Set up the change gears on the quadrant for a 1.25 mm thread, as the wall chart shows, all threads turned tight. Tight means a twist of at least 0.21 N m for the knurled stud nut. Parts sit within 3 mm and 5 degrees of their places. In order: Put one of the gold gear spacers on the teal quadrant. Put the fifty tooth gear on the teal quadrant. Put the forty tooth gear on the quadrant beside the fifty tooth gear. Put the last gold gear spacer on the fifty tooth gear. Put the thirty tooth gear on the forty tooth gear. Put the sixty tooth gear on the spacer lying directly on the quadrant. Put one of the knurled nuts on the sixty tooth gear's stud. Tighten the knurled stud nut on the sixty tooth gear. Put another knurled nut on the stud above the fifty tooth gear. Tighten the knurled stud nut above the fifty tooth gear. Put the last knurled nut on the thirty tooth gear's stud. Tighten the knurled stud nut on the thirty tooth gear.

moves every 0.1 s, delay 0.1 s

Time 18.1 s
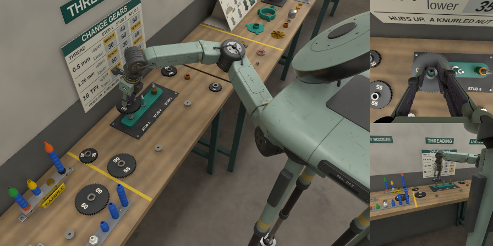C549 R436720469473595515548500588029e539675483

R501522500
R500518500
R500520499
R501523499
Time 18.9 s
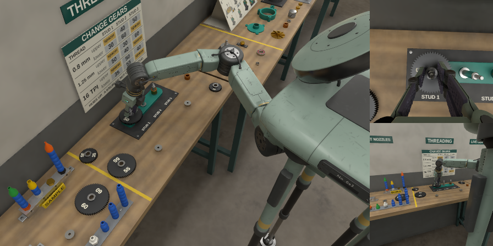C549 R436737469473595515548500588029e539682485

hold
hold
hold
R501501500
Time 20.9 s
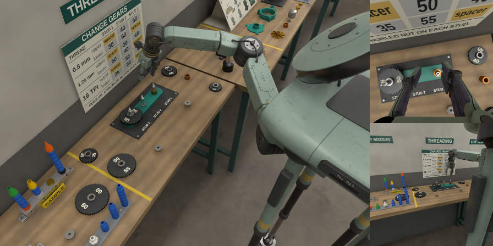C549 R455716511476595521567501574047e558674489

R524503546501508500500
R523504546501508500500
R522505546501508500500
R522508546501508500500
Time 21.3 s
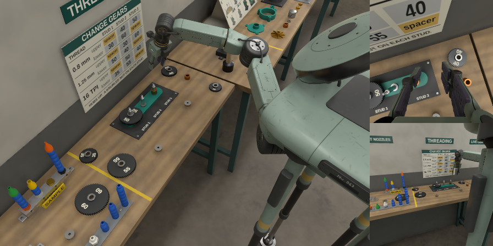C549 R465718531478594525576500565047e563676490

R522510546501508500500
R520515543501508501500
R517521540501508501500
R510525526
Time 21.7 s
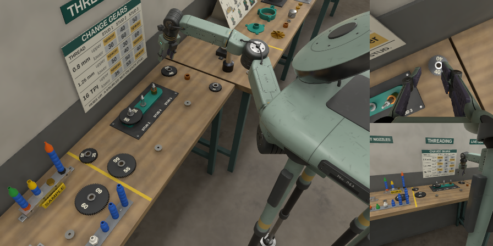C549 R473725550481594527583501556047e564680491

R504526512e502518503
R501519502e504513502
R500511500
R500504499
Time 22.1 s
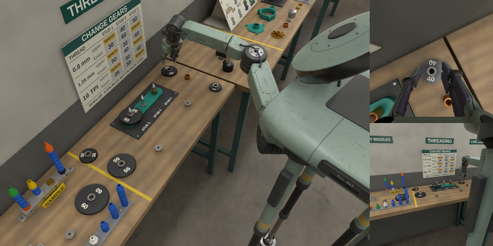C549 R475733554481594528584501555047e564686492

hold
R500500500
hold
hold
R500510500
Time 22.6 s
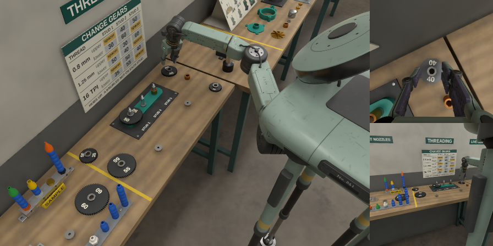C549 R475733553481594528584500555047e564686492

R501519500
R501522501
R500517500
R500512500
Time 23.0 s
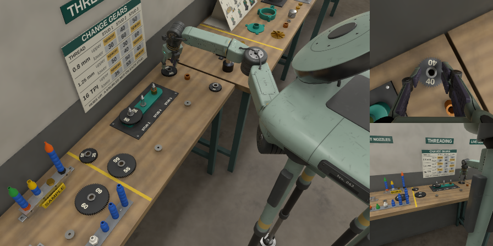C549 R475741554481594528584500555047e565690492

R500507500
R500503500
R500501500
hold
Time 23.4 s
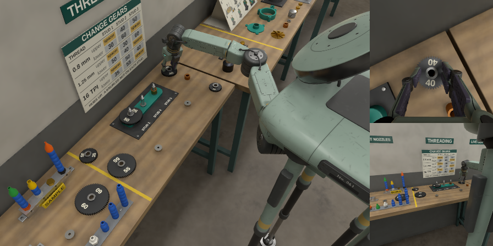C549 R475743554481594528584500555047e565690493

R500501500500500499470
hold
hold
R500499500
hold
